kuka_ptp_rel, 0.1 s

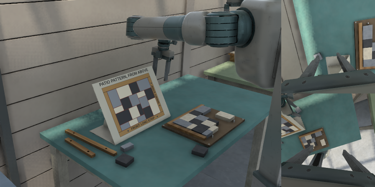R joints 107 38 -84 117 -71 98 -99, 499 -158 1358, 0 0 -100, 0 -100 0, 128. L joints 83 25 -99 77 -99 77 -9, 722 162 1067, 8 4 -100, -88 -46 -9, 73. Torso joints 937. Base. Camera -786 847 1628, 87 -32 -38, -35 -94 1

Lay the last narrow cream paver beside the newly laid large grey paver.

L: PTP_REL {A1 -0.18, A2 -1.43, A3 0.69, A4 -6.52, A5 1.37, A6 0.15, A7 -5.35}
